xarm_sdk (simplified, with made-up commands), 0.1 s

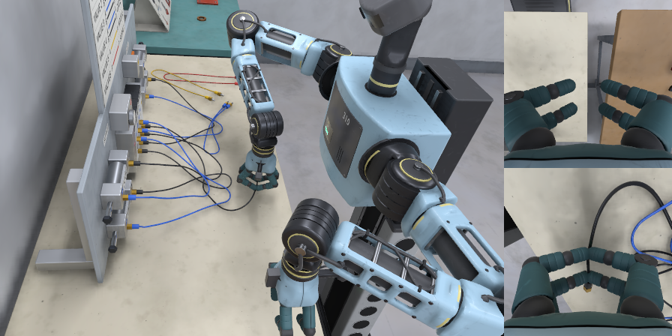R 264 -108 32, 0 0 -100, 97 -23 0, 0, tips 19 -5 109, 19 6 109, -19 5 109, -19 -5 109. L 296 373 191, 0 0 -100, 1 100 0, 28, tips 19 22 109, 19 -22 109, -19 -22 109, -19 22 109. Base. Camera 473 735 842, -17 -74 -65, -99 13 11
right.set_servo_cartesian([263.5, -108.2, 32.1, 179.7, 0.0, 76.5])
right.set_gripper_position(0)
right.move_thumb(18.6, -4.6, 109.3)
right.move_index(18.6, 6.2, 109.4)
right.move_middle(-18.6, 5.0, 109.0)
right.move_ring(-18.6, -5.2, 108.8)
left.set_servo_cartesian([295.6, 373.4, 191.0, 180.0, -0.2, 179.3])
left.set_gripper_position(215)
left.move_thumb(18.6, 22.2, 108.7)
left.move_index(18.6, -22.2, 109.2)
left.move_middle(-18.6, -22.1, 109.0)
left.move_ring(-18.6, 22.4, 109.3)
base.move(0.0, 0.0, 0.0)

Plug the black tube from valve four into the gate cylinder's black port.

right.set_servo_cartesian([262.8, -107.8, 32.5, 179.7, 0.0, 76.5])
right.move_thumb(18.6, 10.8, 94.2)
right.move_index(18.6, -15.8, 85.2)
right.move_middle(-18.6, -15.6, 86.1)
right.move_ring(-18.6, 15.6, 85.9)
left.set_servo_cartesian([294.7, 373.9, 191.1, 180.0, -0.1, 179.3])
left.set_gripper_position(214)
left.move_thumb(18.6, 21.9, 109.0)
left.move_index(18.6, -22.5, 108.9)
left.move_middle(-18.6, -22.0, 109.0)
left.move_ring(-18.6, 22.3, 109.3)
base.move(0.3, -7.1, 0.0)
